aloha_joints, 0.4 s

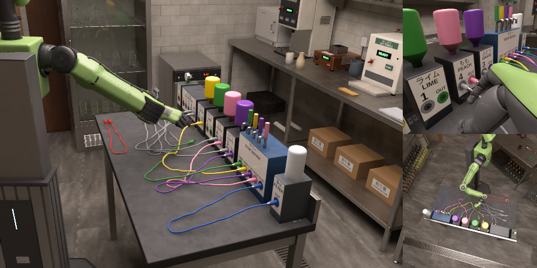R joints -20 60 109 -105 159, 327 -595 120, 39 -54 -74, -68 -71 17, 18, tips 15 24 124, 15 70 125, 7 44 74, -10 40 66. Torso joints 779. Base. Camera -1319 -587 845, 90 -5 -42, -3 -100 4
[-0.349, 1.050, 1.905, -1.826, 2.772, 0.19, 0.015, 0.024, 0.124, 0.015, 0.070, 0.125, 0.007, 0.044, 0.074, -0.010, 0.040, 0.066, 0.779, 0.000, 0.000, 0.000]

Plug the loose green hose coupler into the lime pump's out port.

[-0.330, 0.974, 1.818, -1.698, 2.725, 0.19, 0.015, 0.024, 0.124, 0.015, 0.070, 0.125, 0.007, 0.043, 0.073, -0.010, 0.040, 0.066, 0.779, 0.000, 0.000, 0.000]
